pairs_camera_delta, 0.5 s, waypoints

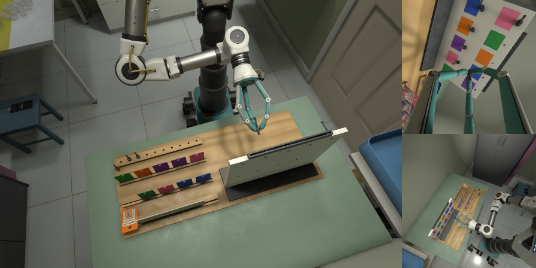R 176 -21 758, 22 97 -10, -1 -10 -99, 10, tips 0 -10 199, 11 6 199, -9 5 199. Base. Camera 889, -4 -44 -90

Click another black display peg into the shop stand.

position x=+105 y=-16 z=-38 rotation rx=-17.4 ry=+0.5 rz=-3.2 grip=-10 thumb thumb_x=+0 thumb_y=+10 thumb_z=-3 index index_x=-13 index_y=-7 index_z=-5 middle middle_x=+13 middle_y=-8 middle_z=-5 | base forward=+0 left=+0 turn_left=+0.0
